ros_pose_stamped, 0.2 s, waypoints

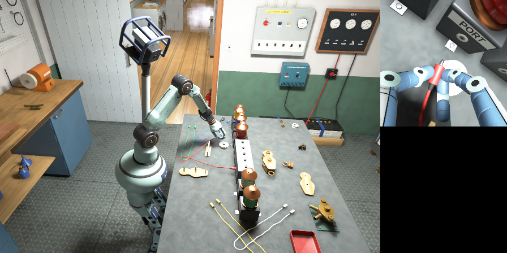R 469 321 63, 54 -1 -84, 9 -99 7, 7, tips 0 -24 145, 6 1 147, -4 2 146. Base. Camera 352 -1206 1196, -7 82 -57, 100 9 1
pose: {position: {x: 0.4694, y: 0.3207, z: 0.0627}, orientation: {x: 0.959, y: 0.052, z: 0.279, w: 0.020}}
gripper: {position: 0.0068}
thumb: {thumb_x: 0.0000, thumb_y: -0.0236, thumb_z: 0.1450}
index: {index_x: 0.0059, index_y: 0.0006, index_z: 0.1468}
middle: {middle_x: -0.0045, middle_y: 0.0016, middle_z: 0.1462}
base: {forward: 0.0000, left: 0.0000, turn_left: 0.000}

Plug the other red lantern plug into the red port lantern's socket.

pose: {position: {x: 0.4872, y: 0.3160, z: 0.0557}, orientation: {x: 0.960, y: -0.011, z: 0.277, w: 0.039}}
gripper: {position: 0.0139}
thumb: {thumb_x: 0.0000, thumb_y: -0.0115, thumb_z: 0.1409}
index: {index_x: -0.0142, index_y: -0.0085, index_z: 0.1326}
middle: {middle_x: 0.0147, middle_y: -0.0085, middle_z: 0.1329}
base: {forward: 0.0001, left: 0.0000, turn_left: 0.000}
